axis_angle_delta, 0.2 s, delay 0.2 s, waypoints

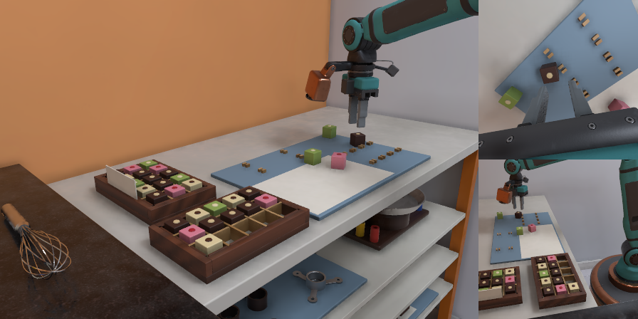R 741 -40 84, -1 1 -100, -98 21 1, 34. Camera -91 720 371, 85 -41 -34, -45 -89 -3

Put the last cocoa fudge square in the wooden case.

position: 1.0 -1.8 -1.6; rotation: -0.44 -0.46 -0.77 1.1
